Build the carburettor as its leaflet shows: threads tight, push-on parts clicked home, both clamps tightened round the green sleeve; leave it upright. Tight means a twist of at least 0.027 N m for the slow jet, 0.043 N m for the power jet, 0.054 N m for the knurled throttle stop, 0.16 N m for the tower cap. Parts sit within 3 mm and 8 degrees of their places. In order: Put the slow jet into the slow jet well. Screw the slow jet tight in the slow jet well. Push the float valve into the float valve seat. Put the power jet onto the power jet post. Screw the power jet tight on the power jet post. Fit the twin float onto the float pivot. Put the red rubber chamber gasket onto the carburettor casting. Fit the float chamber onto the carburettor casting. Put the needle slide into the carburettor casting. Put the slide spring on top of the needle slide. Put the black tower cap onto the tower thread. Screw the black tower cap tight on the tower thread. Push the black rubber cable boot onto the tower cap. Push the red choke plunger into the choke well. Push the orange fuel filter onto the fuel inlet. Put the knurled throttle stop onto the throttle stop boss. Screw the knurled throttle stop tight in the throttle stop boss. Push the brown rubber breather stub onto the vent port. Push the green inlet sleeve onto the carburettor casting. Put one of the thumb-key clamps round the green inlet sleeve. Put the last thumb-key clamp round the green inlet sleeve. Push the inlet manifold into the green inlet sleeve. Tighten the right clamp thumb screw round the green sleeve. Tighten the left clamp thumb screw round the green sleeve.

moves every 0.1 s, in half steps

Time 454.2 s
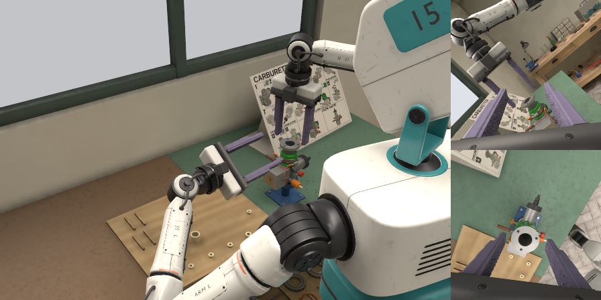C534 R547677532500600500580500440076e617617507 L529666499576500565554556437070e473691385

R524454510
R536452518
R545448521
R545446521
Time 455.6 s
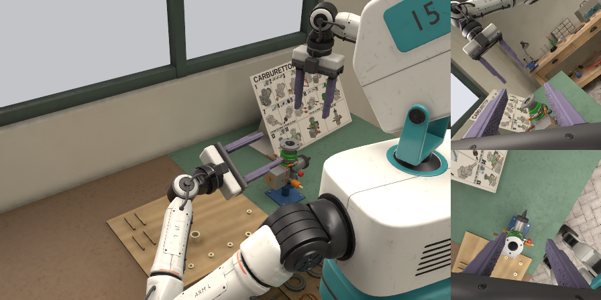C534 R560661538500600500580500440076e626610507 L529666499576500565554556437070e473691385

done
